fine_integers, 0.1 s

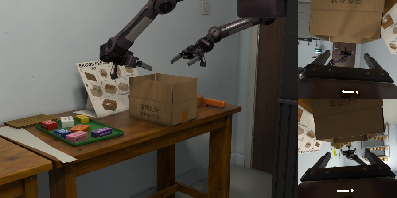R 502 -42 268, 14 92 -38, -99 15 0, 110. L 545 228 269, -14 -92 -37, 99 -15 0, 110. Base. Camera -664 1679 520, 61 -76 -21, -78 -62 0
50232,-4188,26777,-13503,15739,9085,11000,54503,22762,26868,16177,13858,-10912,10983,0,0,0

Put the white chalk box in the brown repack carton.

50269,-4036,26781,-13516,15756,9075,11000,54545,22901,26827,16158,13849,-10931,10983,-51,3811,-784
